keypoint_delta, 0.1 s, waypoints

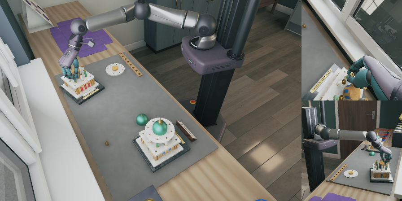R -392 664 799, -1 100 -3, -56 -3 -82, 1, tips 15 38 125, 24 54 125, 6 55 125, -10 41 59, -21 41 53. Base. Camera 798, 0 73 69, 100 1 0

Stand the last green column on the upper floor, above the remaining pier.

R500504500497500496503500504t500505499i499497499m500496498r500499501l500500500 B499500500
